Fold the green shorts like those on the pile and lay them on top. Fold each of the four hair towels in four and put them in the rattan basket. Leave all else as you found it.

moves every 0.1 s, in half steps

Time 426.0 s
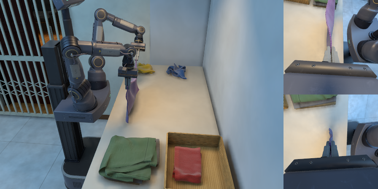C532 R478681557492600494401493510003e413606530 L488679659488571430401493510003e424605696

R530512495501500508500 L532512496501500508500
R530512497501500508500 L530510497501500508500
R532512498501500508500 L530512497501500508500
R540520496501500506500 L538522496501500506500
R546532495500500504500 L546532495503500506500
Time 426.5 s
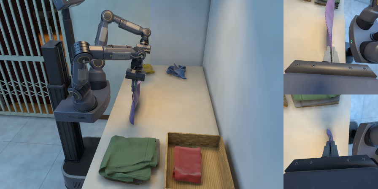C532 R487685556485599495402486510003e427611526 L497683658483570431402486510003e436609699

R550538495500500504500 L552538494
R552540494500500504500 L554540494504500504500
R554546494 L554546494506500501500
R558554494500500498500 L556554494508500497500
R558558494499500494500e558542494 L556558494507500493500
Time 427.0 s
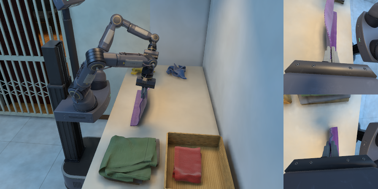C532 R501697555483598495402483510003e443620524 L512694657481573434402483510003e452617700

R558560494499500492500 L558560496509502493500
R554560494499500492500 L554560494513504491500
R550560495499500490500 L550560495515504488500
R546562495499500490500 L546560495517506488500
R540556498499500490500 L542554495515506488500
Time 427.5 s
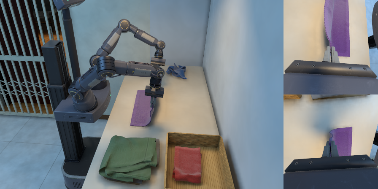C532 R516713553490599494401490510003e455629524 L526710655485581443401490512003e465626698

R526538497 L526538497
R510512499
L498498502
hold
L500498500502500500500
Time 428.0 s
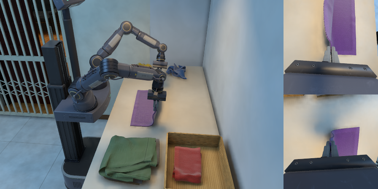C532 R519718553492599494401493510003e457632524 L529715655487583446401493513003e469629696

hold
hold
hold
hold
hold
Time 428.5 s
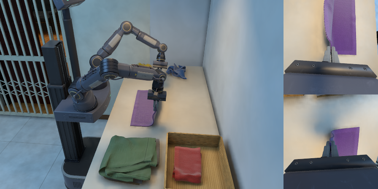C532 R519718553492599494401493510003e457632524 L530715655487584447401493513003e469628696

hold
hold
hold
hold
R480502500501500492500 L476502501505510489500
R462506500500500486500 L456506503510518479500
